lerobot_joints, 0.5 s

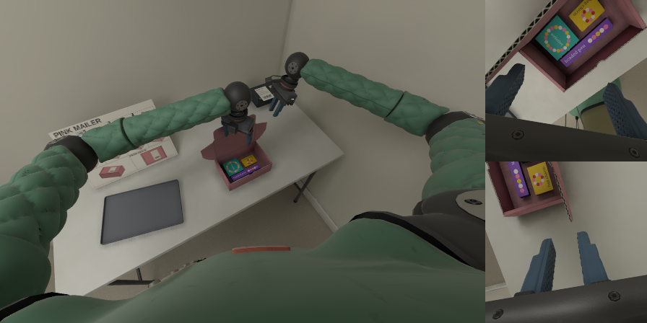R joints 46 54 -56 103 81 -82 -62, 729 -303 257, -5 31 -95, 98 21 1, 26. L joints 59 18 -80 108 60 -99 44, 618 -114 259, 2 2 -100, -65 -76 -3, 88. Torso joints 915. Base. Camera 133 -21 879, 51 -12 -85, -23 -97 0
{"right_j1.pos": 46.1, "right_j2.pos": 54.5, "right_j3.pos": -56.1, "right_j4.pos": 103.1, "right_j5.pos": 81.3, "right_j6.pos": -81.9, "right_j7.pos": -62.4, "right_grip.pos": 24, "left_j1.pos": 59.3, "left_j2.pos": 18.3, "left_j3.pos": -80.2, "left_j4.pos": 107.6, "left_j5.pos": 60.3, "left_j6.pos": -98.7, "left_j7.pos": 44.1, "left_grip.pos": 80, "t1.pos": 915.0, "forward.pos": 0.0, "left.pos": 0.0, "turn_left.pos": 0.0}

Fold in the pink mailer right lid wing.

{"right_j1.pos": 47.6, "right_j2.pos": 52.9, "right_j3.pos": -56.6, "right_j4.pos": 101.9, "right_j5.pos": 81.5, "right_j6.pos": -83.9, "right_j7.pos": -65.4, "right_grip.pos": 24, "left_j1.pos": 64.7, "left_j2.pos": 18.9, "left_j3.pos": -80.6, "left_j4.pos": 106.7, "left_j5.pos": 64.7, "left_j6.pos": -97.8, "left_j7.pos": 22.9, "left_grip.pos": 80, "t1.pos": 916.0, "forward.pos": -0.1, "left.pos": 0.1, "turn_left.pos": 0.0}
